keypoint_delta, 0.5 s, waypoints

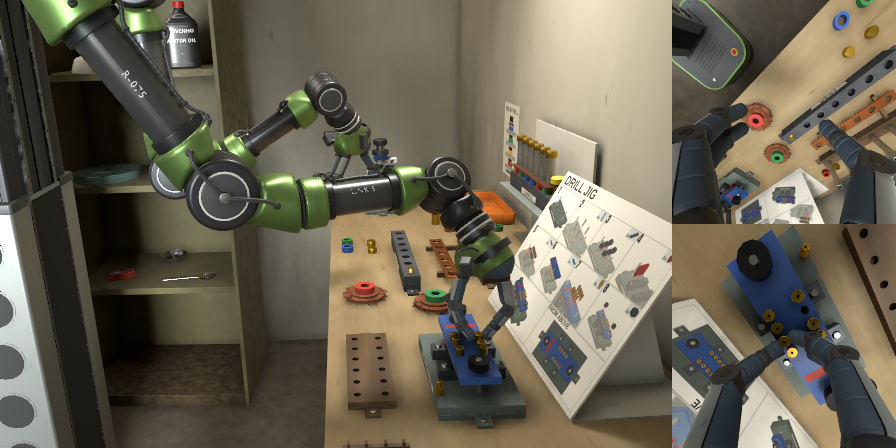R 210 447 883, -5 99 -16, -89 3 46, 15, tips 0 -9 146, 12 13 148, -12 33 147. L 28 330 1337, 0 100 0, 75 0 66, 78, tips 0 48 146, 12 -47 147, -12 -47 147. Base. Camera 531, -1 29 96, 100 4 0

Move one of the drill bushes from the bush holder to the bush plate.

R500500500505500497494500503t500495500i500504500m500499500 L500500500504500503497500497t500500500m500500500 B500500500
